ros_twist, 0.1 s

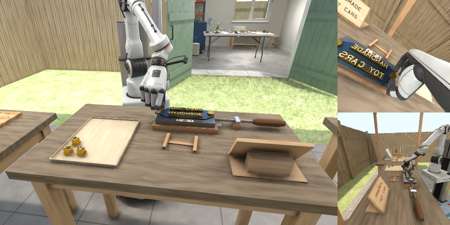R 517 71 904, 3 -1 -100, 93 -37 3, 15, tips 25 41 155, 24 93 156, 9 61 105, -14 57 94, -30 55 85. Base. Camera 1246 -40 1294, -86 17 -47, 20 98 -1

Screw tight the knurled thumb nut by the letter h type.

twist: {linear: {x: -0.021, y: 0.024, z: 0.007}, angular: {x: 0.03, y: 0.03, z: 0.04}}
gripper: {position: 0.014}
thumb: {thumb_x: 0.000, thumb_y: 0.000, thumb_z: 0.000}
index: {index_x: 0.000, index_y: 0.000, index_z: 0.000}
middle: {middle_x: 0.000, middle_y: 0.000, middle_z: 0.000}
ring: {ring_x: 0.000, ring_y: 0.000, ring_z: 0.000}
little: {little_x: 0.000, little_y: 0.000, little_z: 0.000}
cmd_vel: {linear: {x: 0.000, y: 0.000}, angular: {z: 0.00}}
